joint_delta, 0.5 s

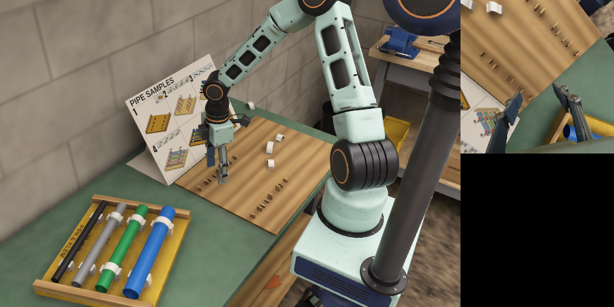R joints 46 39 39 116 -39 38 -37, 450 -108 110, 0 1 -100, -82 57 0, 75. Torso joints 431. Base. Camera -70 749 943, 38 -69 -61, -87 -50 2

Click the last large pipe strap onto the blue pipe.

R615518465439531521468500
